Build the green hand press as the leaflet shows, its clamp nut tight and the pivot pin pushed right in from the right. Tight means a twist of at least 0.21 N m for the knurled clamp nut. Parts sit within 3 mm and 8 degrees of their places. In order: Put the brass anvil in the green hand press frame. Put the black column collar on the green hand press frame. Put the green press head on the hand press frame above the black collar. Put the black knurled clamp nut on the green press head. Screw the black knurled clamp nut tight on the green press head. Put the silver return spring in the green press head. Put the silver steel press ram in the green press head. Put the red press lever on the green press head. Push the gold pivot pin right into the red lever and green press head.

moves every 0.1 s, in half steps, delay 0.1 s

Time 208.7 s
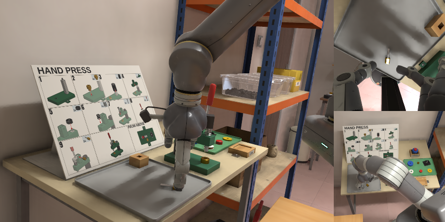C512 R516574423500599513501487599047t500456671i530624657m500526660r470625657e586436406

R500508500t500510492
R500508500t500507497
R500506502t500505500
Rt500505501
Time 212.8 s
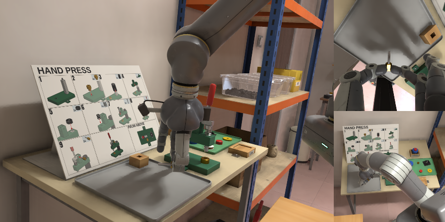C512 R513568428499600510488490599006t500482658i530597676m500512661r470597676e586433413

R474416591483466497500
R493434606483466495500
R515458617483466493500r500498501
R532480621483468493500
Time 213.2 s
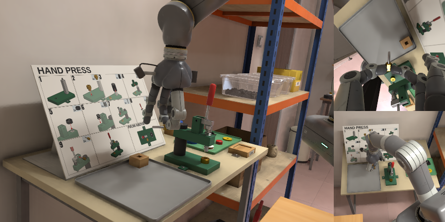C512 R507551448501600497464503593006t500482658i530595676m500512661r470596676e588427431

R544492621485470492500
R549498618486468490500
R555502615486466490500
R569508590486464488500
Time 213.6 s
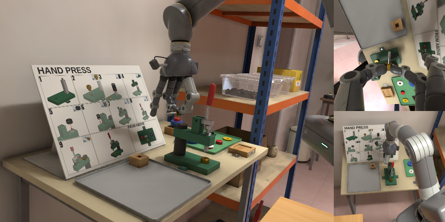C512 R516548474509599486443517580006t500482658i530595676m500512661r470594677e584428445

R591512548486462486500e494504527
R588512506488466486500
R566510479492476489500
R536508470497486492500
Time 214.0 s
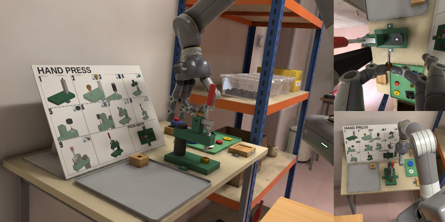C512 R534550486522595479426530560006t500482658i530595676m500512661r470594677e583428452

R511504466497492496500
R498502472499496496500
hold
hold
